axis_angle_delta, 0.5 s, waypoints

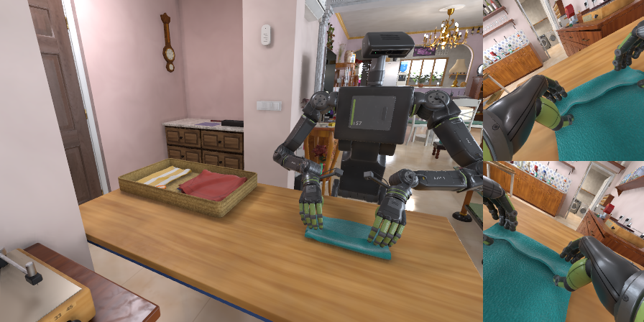R 528 -112 834, 32 28 -91, 94 5 35, 40, tips 15 19 124, 21 74 125, 4 74 125, -12 75 122, -28 77 109. L 532 50 835, 27 -27 -93, -96 4 -29, 40, tips 15 -19 124, 21 -74 126, 4 -74 125, -12 -75 121, -28 -77 109. Base. Camera 1284 -21 1295, -85 -44 -31, -46 89 -1

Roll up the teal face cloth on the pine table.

right position: 0.4 -0.2 -0.6; rotation: -0.07 1.00 0.00 9.7; gripper: 4.0; thumb: 0.0 0.0 0.0; index: 0.0 0.0 0.0; ring: 0.0 0.0 0.0; little: 0.0 0.0 0.0
left position: 0.7 0.3 -0.3; rotation: 0.01 1.00 0.02 13.9; gripper: 4.0; thumb: 0.0 0.0 0.0; middle: 0.0 0.0 0.0; little: 0.0 0.0 0.0
